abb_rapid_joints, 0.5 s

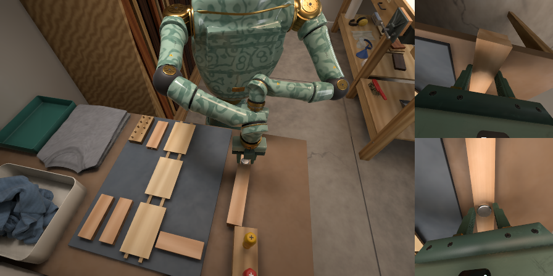R joints 94 11 -105 78 115 -88 102, 514 -31 873, 0 0 -100, 16 99 -1, 40. L joints 64 22 -90 124 72 -113 116, 364 21 841, 34 -12 -93, 32 95 0, 50. Torso joints 311. Base. Camera 913 -185 1569, -60 2 -80, 8 100 -3
T_ROB_R: MoveAbsJ [94.3,11.2,-104.9,78.1,115.4,-88.3,102.5], vmax, fine, tool0;
T_ROB_R: g_MoveTo 39.6;
T_ROB_L: MoveAbsJ [63.7,22.3,-90.4,123.9,72.3,-113.2,116.5], vmax, fine, tool0;
T_ROB_L: g_MoveTo 49.6;
Set_torso [311.0];
Set_base [0.0,0.0,0.0];

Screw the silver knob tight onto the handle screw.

T_ROB_R: MoveAbsJ [88.9,12.2,-96.5,78.4,111.6,-96.4,42.2], vmax, fine, tool0;
T_ROB_L: MoveAbsJ [63.7,22.3,-90.4,123.9,72.4,-113.3,116.6], vmax, fine, tool0;
T_ROB_L: g_MoveTo 39.5;
Set_base [-0.2,0.1,0.0];
